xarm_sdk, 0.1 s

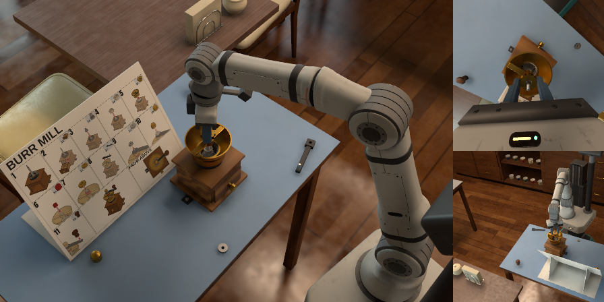R 546 184 205, 0 0 -100, -74 67 0, 35. Camera -115 705 1245, 45 -40 -80, -65 -76 1
arm.set_servo_cartesian([546.4, 183.7, 205.4, -179.9, 0.0, -132.0])
arm.set_gripper_position(272)

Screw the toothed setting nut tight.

arm.set_servo_cartesian([546.3, 183.8, 205.3, -179.9, 0.0, -144.0])
arm.set_gripper_position(391)
